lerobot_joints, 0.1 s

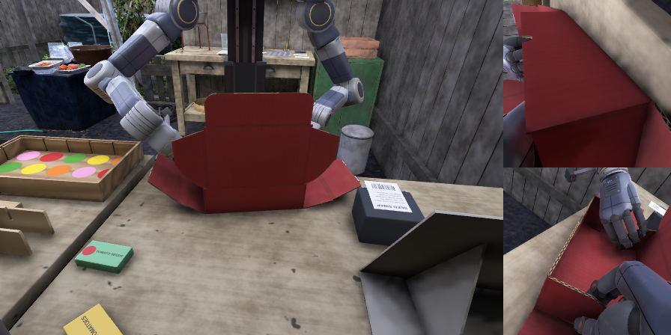R joints 49 53 -89 77 95 -74 -66, 421 -117 27, -19 6 -98, 0 100 6, 0, tips 16 42 124, 23 53 125, 6 55 126, -12 48 122, -27 50 109. L joints 92 30 -125 104 35 -28 -79, 456 94 27, 78 6 -62, -4 100 5, 0, tips 14 -43 123, 21 -58 126, 4 -52 125, -12 -49 120, -28 -49 109. Torso joints 587. Base. Camera 1078 -41 445, -87 6 -49, 5 100 2
{"right_j1.pos": 49.1, "right_j2.pos": 52.8, "right_j3.pos": -88.7, "right_j4.pos": 76.8, "right_j5.pos": 94.7, "right_j6.pos": -73.8, "right_j7.pos": -65.8, "right_grip.pos": 0, "right_thumb_x.pos": 15.8, "right_thumb_y.pos": 42.3, "right_thumb_z.pos": 124.1, "right_index_x.pos": 22.7, "right_index_y.pos": 53.1, "right_index_z.pos": 124.5, "right_middle_x.pos": 5.9, "right_middle_y.pos": 54.9, "right_middle_z.pos": 126.3, "right_ring_x.pos": -12.3, "right_ring_y.pos": 48.5, "right_ring_z.pos": 121.7, "right_little_x.pos": -27.1, "right_little_y.pos": 50.3, "right_little_z.pos": 109.5, "left_j1.pos": 92.5, "left_j2.pos": 30.3, "left_j3.pos": -124.7, "left_j4.pos": 104.3, "left_j5.pos": 34.8, "left_j6.pos": -28.4, "left_j7.pos": -78.9, "left_grip.pos": 0, "left_thumb_x.pos": 14.3, "left_thumb_y.pos": -42.8, "left_thumb_z.pos": 123.3, "left_index_x.pos": 20.7, "left_index_y.pos": -58.0, "left_index_z.pos": 126.3, "left_middle_x.pos": 4.1, "left_middle_y.pos": -51.9, "left_middle_z.pos": 124.9, "left_ring_x.pos": -12.0, "left_ring_y.pos": -49.1, "left_ring_z.pos": 119.8, "left_little_x.pos": -27.9, "left_little_y.pos": -49.0, "left_little_z.pos": 108.7, "t1.pos": 586.8, "forward.pos": 0.0, "left.pos": 0.0, "turn_left.pos": 0.0}

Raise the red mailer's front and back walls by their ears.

{"right_j1.pos": 49.5, "right_j2.pos": 52.3, "right_j3.pos": -89.2, "right_j4.pos": 76.8, "right_j5.pos": 93.9, "right_j6.pos": -73.0, "right_j7.pos": -66.3, "right_grip.pos": 0, "right_thumb_x.pos": 20.3, "right_thumb_y.pos": 75.4, "right_thumb_z.pos": 106.1, "right_index_x.pos": 19.2, "right_index_y.pos": 34.7, "right_index_z.pos": 115.5, "right_middle_x.pos": 4.8, "right_middle_y.pos": 35.8, "right_middle_z.pos": 113.5, "right_ring_x.pos": -12.3, "right_ring_y.pos": 48.5, "right_ring_z.pos": 121.7, "right_little_x.pos": -27.1, "right_little_y.pos": 50.3, "right_little_z.pos": 109.5, "left_j1.pos": 83.0, "left_j2.pos": 32.4, "left_j3.pos": -113.5, "left_j4.pos": 104.9, "left_j5.pos": 43.0, "left_j6.pos": -38.6, "left_j7.pos": -77.9, "left_grip.pos": 0, "left_thumb_x.pos": 19.8, "left_thumb_y.pos": -77.0, "left_thumb_z.pos": 104.3, "left_index_x.pos": 19.6, "left_index_y.pos": -34.8, "left_index_z.pos": 115.3, "left_middle_x.pos": 4.7, "left_middle_y.pos": -42.0, "left_middle_z.pos": 119.7, "left_ring_x.pos": -11.9, "left_ring_y.pos": -47.6, "left_ring_z.pos": 119.3, "left_little_x.pos": -27.7, "left_little_y.pos": -48.9, "left_little_z.pos": 108.6, "t1.pos": 586.0, "forward.pos": 0.2, "left.pos": -0.2, "turn_left.pos": 0.0}
